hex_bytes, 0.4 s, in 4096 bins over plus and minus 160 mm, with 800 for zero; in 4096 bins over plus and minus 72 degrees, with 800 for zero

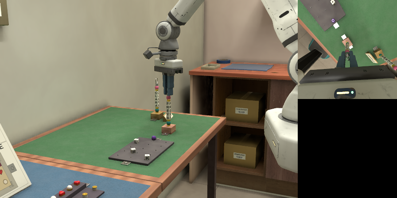R 67 273 1332, 0 100 0, -59 0 81, 12. Base. Camera 430, 0 22 98, 100 2 0

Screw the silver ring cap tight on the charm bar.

800800800800801808BB1800800800
